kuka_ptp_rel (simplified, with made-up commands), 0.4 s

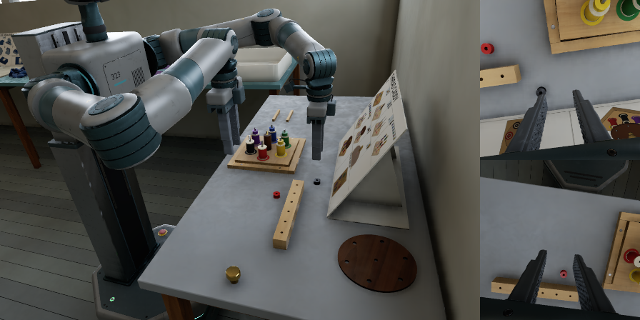R joints 95 33 -79 120 -80 99 -92, 495 -113 176, 0 1 -100, 0 100 1, 42. L joints 99 14 -105 74 -78 80 -122, 699 45 86, 0 0 -100, -1 100 0, 42. Torso joints 626. Base. Camera 810 -837 583, -33 80 -50, 94 33 -10

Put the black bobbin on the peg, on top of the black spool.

R: PTP_REL {A1 -1.65, A2 2.71, A3 -0.17, A4 1.05, A5 -1.59, A6 -0.28, A7 -1.95}
L: PTP_REL {A1 -2.11, A2 -2.90, A3 -0.05, A4 -3.10, A5 -0.93, A6 -0.93, A7 -0.39}
